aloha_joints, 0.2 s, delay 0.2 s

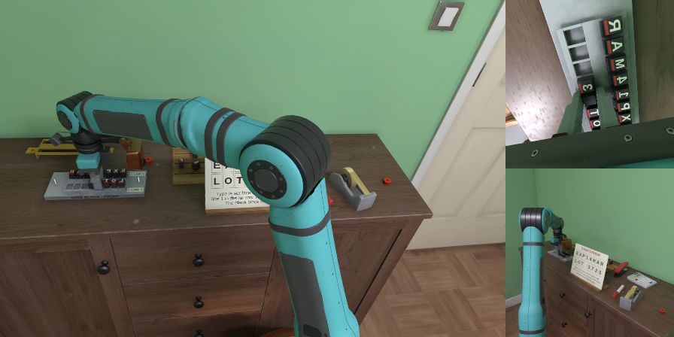R joints -55 17 91 0 71 139, 497 617 38, 1 0 -100, 99 10 1, 21. Camera -249 284 745, 76 -9 -64, -4 -99 9
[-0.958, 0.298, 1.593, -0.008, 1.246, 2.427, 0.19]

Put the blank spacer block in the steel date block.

[-0.956, 0.296, 1.596, -0.002, 1.241, 2.423, 0.31]
